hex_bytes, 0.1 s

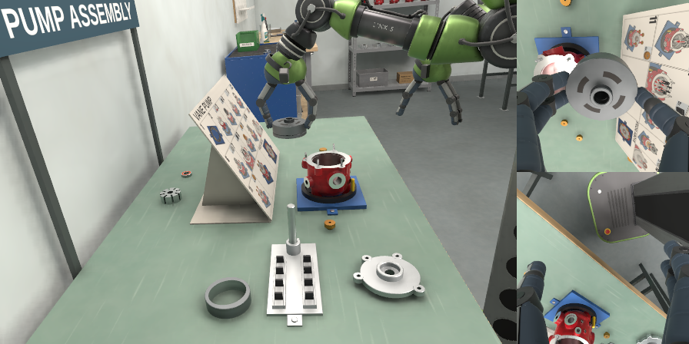R 416 317 978, 0 100 0, 71 0 -71, 126, tips 0 -75 146, 12 74 147, -12 74 147. L 45 261 838, 0 100 -3, -98 1 19, 68, tips 0 43 145, 12 -43 146, -12 -43 146. Base. Camera 1319, -4 41 91, 100 9 0

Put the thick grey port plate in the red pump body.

80080080080080080000080080080080080080080080080078E73C8B780B7F38A8929800800800800800800800800800800800800
